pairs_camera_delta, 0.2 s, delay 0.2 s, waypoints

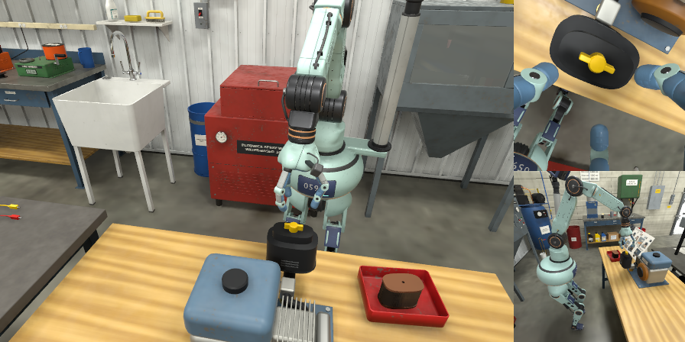R 91 69 765, -5 92 39, -97 -14 20, 70, tips 0 -46 147, 36 20 147, -36 21 147. Base. Camera 740, 1 -86 -51

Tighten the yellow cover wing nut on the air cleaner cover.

position x=+11 y=-97 z=-32 rotation rx=-30.3 ry=+19.2 rz=+11.7 grip=+40 thumb thumb_x=+0 thumb_y=-17 thumb_z=+0 index index_x=+19 index_y=+11 index_z=+0 middle middle_x=-19 middle_y=+11 middle_z=+0 | base forward=-1 left=+0 turn_left=+0.0
